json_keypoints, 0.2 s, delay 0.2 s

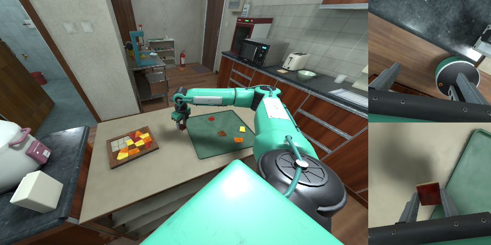R 563 -371 904, 0 -1 -100, 15 -99 1, 41. L 498 464 1057, 0 0 -100, 0 -100 0, 110. Base. Head -38 42. Camera 121 -51 1428, 59 -45 -67, -61 -79 0
{"right": {"points": [562.9, -370.4, 1024.2, 558.3, -341.4, 903.9, 567.5, -401.5, 904.4]}, "left": {"points": [498.4, 464.0, 1177.0, 498.4, 398.9, 1057.0, 498.2, 528.9, 1057.0]}, "base": [0.0, 0.0, 0.000], "head": [-0.655, 0.736]}

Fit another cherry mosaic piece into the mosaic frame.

{"right": {"points": [594.7, -286.0, 1026.1, 602.5, -261.8, 906.1, 587.2, -310.4, 906.1]}, "left": {"points": [498.2, 464.3, 1176.9, 498.2, 399.2, 1056.9, 498.0, 529.2, 1056.8]}}
